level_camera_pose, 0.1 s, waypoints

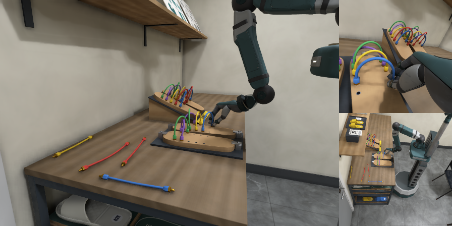R 198 261 858, -53 85 -4, -40 -21 89, 2, tips 17 39 124, 24 55 126, 6 57 126. Base. Camera 307, 0 25 97, 100 -1 0
R549565464447585496460479589002t500500500i500500500m500500500 B500500500

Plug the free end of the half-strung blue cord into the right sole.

R549568465448586496460480589000t500513496i498492498m500494498
